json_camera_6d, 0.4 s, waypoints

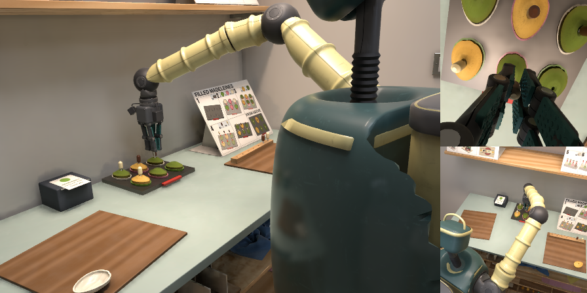R -238 -4 1374, 5 95 29, 61 -26 75, 10. Base. Camera 514, -5 -96 -29
{"arm": {"position": [-0.238, -0.004, 1.374], "rotation": [-0.792, -0.144, 0.593, 0.608, -0.261, 0.749], "gripper": 0.010}, "base": [0.000, 0.000, 0.000]}

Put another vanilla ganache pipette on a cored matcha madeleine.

{"arm": {"position": [-0.227, 0.029, 1.375], "rotation": [-0.792, -0.145, 0.593, 0.608, -0.260, 0.750], "gripper": 0.008}, "base": [0.000, 0.000, 0.000]}
